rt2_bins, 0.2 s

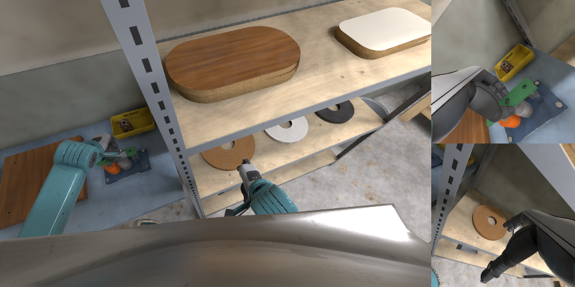R 262 -109 127, 0 0 -100, 100 0 0, 96, tips 15 -12 123, 21 106 124, 4 106 125. L 419 318 103, 0 0 -100, -96 -29 0, 24, tips 15 -26 124, 20 -65 125, 4 -65 125. Base. Camera 93 -6 702, 49 -4 -87, -9 -100 0

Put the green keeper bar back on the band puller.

0 128 128 128 128 128 128 0 128 128 128 128 128 128 128 128 128 128 128 126 126 125 126 231 128 128 128 128 128 128 128 128 128 128 128 128
